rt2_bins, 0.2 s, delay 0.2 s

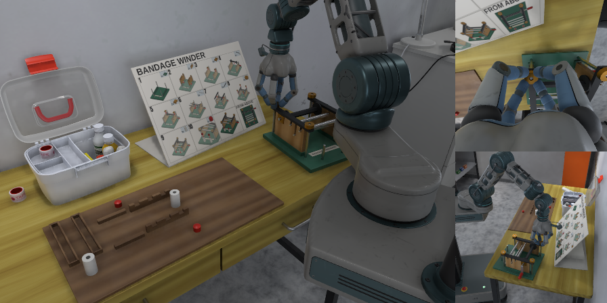R 474 -393 132, 0 0 -100, -98 -22 0, 20, tips 0 -19 156, 19 0 156, 0 20 156, -19 0 156. Base. Camera 32 637 624, 44 -73 -52, -86 -52 0

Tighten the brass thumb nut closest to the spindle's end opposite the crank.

0 128 128 128 128 128 128 212 128 123 129 135 128 130 128 135 130 121 128 130 128 128 128
